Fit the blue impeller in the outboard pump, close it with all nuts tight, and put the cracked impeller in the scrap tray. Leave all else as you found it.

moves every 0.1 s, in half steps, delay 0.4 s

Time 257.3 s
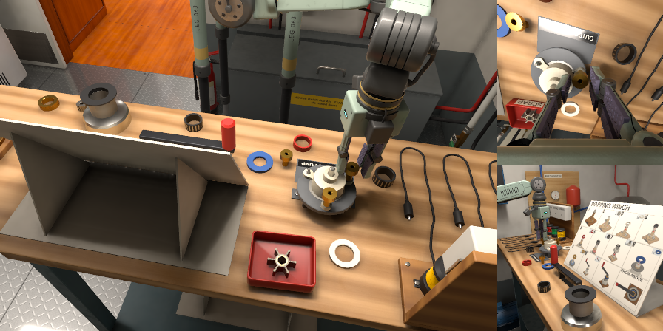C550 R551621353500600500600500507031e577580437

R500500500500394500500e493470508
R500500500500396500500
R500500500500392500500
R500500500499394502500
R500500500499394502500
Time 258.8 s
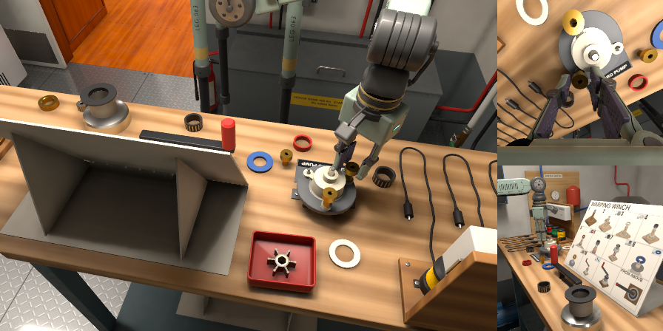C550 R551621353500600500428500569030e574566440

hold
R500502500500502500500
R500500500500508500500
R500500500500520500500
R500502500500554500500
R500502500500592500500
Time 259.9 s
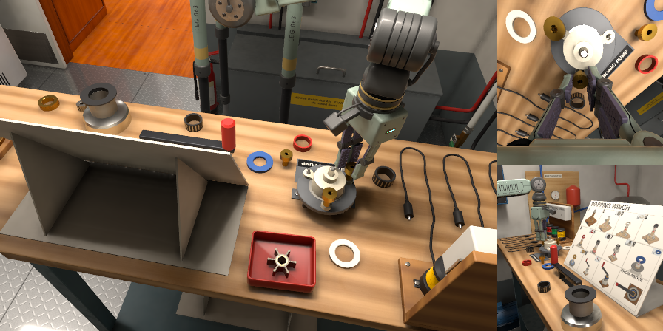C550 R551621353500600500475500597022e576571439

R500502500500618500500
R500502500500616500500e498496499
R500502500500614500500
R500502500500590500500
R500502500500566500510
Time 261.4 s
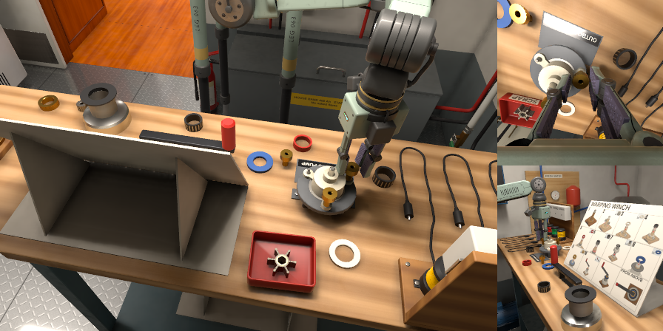C550 R551621353500600500594500533030e577577437

R500500500500392500500
R500500500500394500500
R500500500500396500500
R500500500500396500500e498488506
R500500500500396500500e501502503
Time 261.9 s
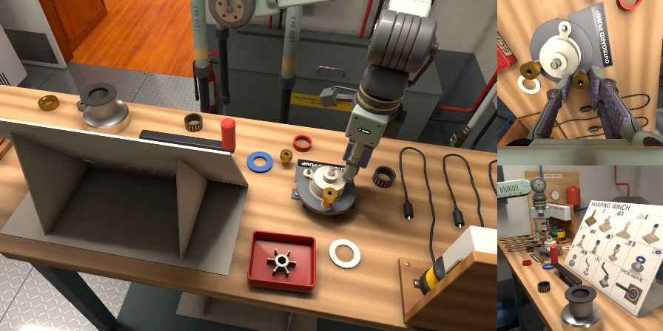C550 R551621353500600500538500593030e576572439

R500500500498400499500
R500500500500426500500
R500498500500458500470
R500500500500482500500
R500502500500496500500
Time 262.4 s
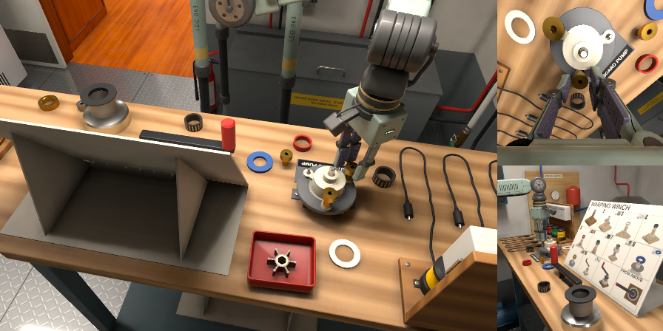C550 R551621353500600500442500581030e574567440

R500500500500508500500
R500500500500520500500
R500500500500556500500
R500502500500592500500
R500502500500614500500
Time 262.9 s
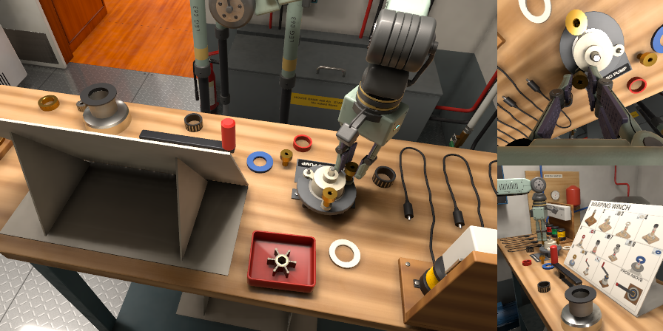C550 R551621353500600500429500570023e574566440

R500502500500616500500
R500502500500618500500
R500502500500620500500
R500502500500618500500
R500502500500618500500
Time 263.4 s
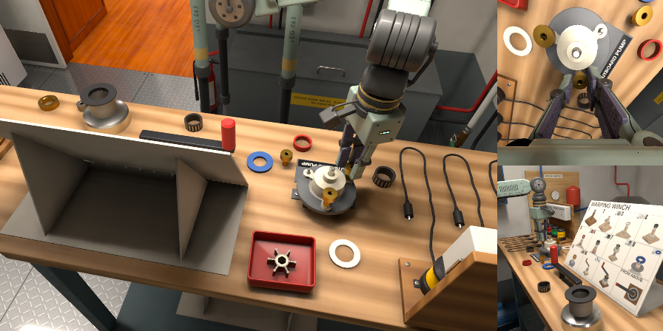C550 R551621353500600500485500599022e575571439

R501502498500616500500e501504498
R501502498500614500500e497488501
R501502498500592500500
R501502498500564500510
R501502498500534500507
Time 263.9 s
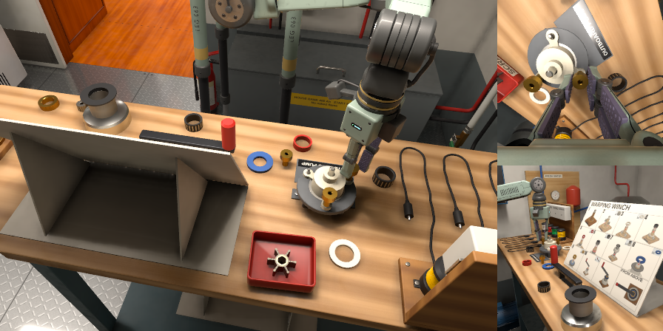C550 R551621353500600500584500554022e577578437

hold
R498500499
R499498502500492500500
R500500500500458500500
R500500500500420500500
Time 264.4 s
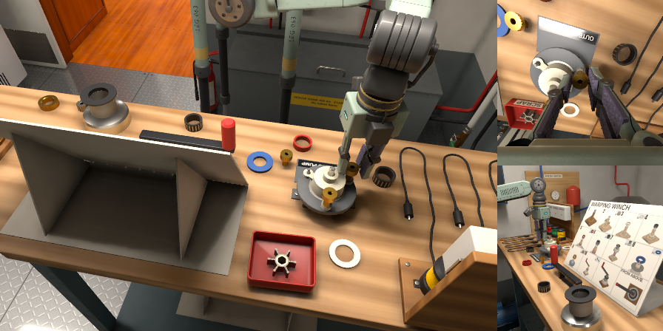C550 R551621353500600500600500507029e577578437

R500500500500400500500
R500498500500396500500
R500500500500394500500
R500500500500392500500
R500500500500394500500e491468508
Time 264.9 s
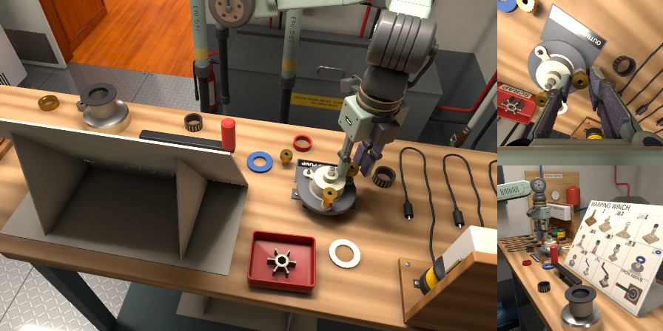C550 R551621353500600500587500550030e577575438

R500500500500394500500
R500500500500396500500e496488505
R500500500499392502500e501502503
R500500500499394502500
R500498500500402500500e499494502
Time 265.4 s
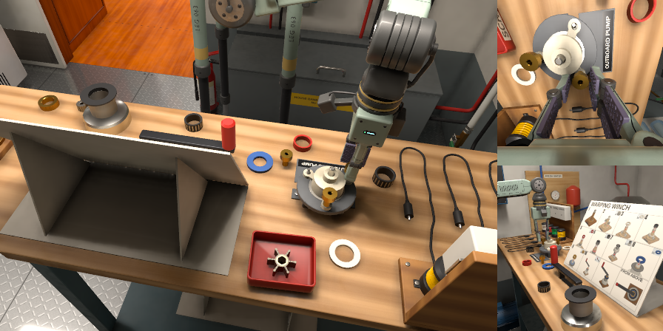C550 R551621353500600500512500599030e575568439

R500500500501426498500e504512499
R500500500500456500500
R500502500500482500500
hold
hold
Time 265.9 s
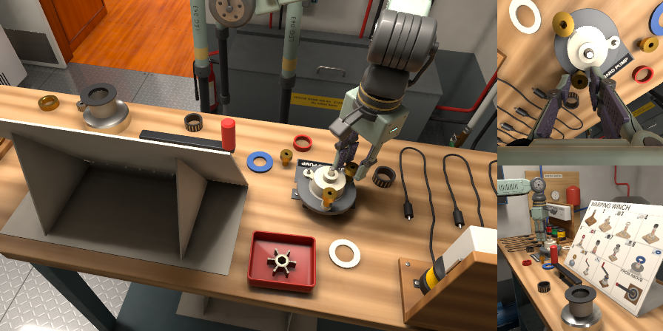C550 R551621353500600500436500577030e574567440

hold
R500500500500502500470
hold
R500500500500508500500
R500500500500518500500
R500500500500554500500
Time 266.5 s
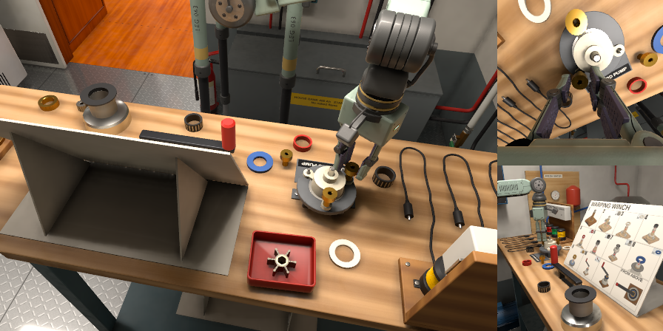C550 R551621353500600500427500569030e575569440

R500500500500592500500
R500500500500614500500
R500500500500618500500
R500500500500620500500
R500500500500620500500
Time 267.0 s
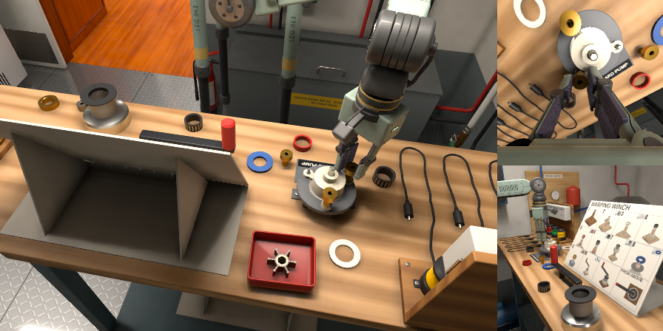C550 R551621353500600500448500585023e576572439

R500500500500620500500e502518492
R500500500500618500500e498494499
R500500500500618500500
R501500498500614500500
R501500498500592500500
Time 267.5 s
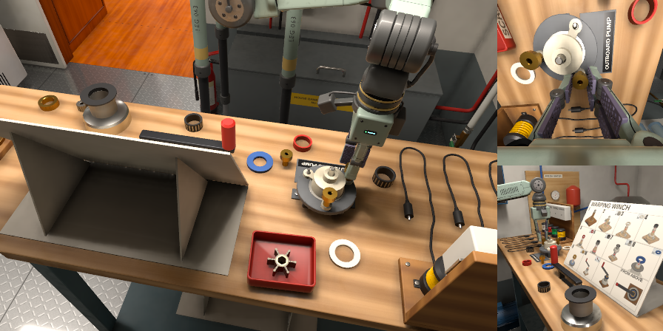C550 R551621353500600500546500589023e577578438

R501500498500566500510
R501500498500534500507
hold
R499500502500502500500
R499500502500494500500
